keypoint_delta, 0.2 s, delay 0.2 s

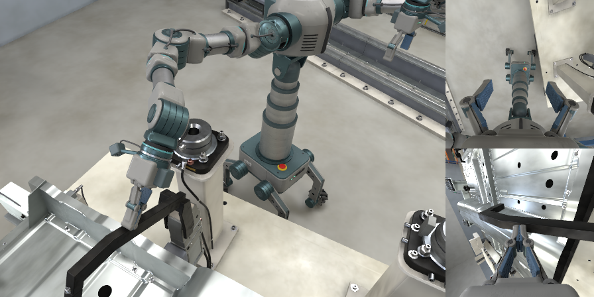R -187 567 354, -36 69 -63, 34 72 60, 0. L 537 521 921, 0 100 0, -74 -1 -67, 96. Base. Camera 1628, 0 71 70, 100 0 0

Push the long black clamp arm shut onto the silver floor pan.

R486537473500493494499494493 L500501500500500500500499500 B500500500
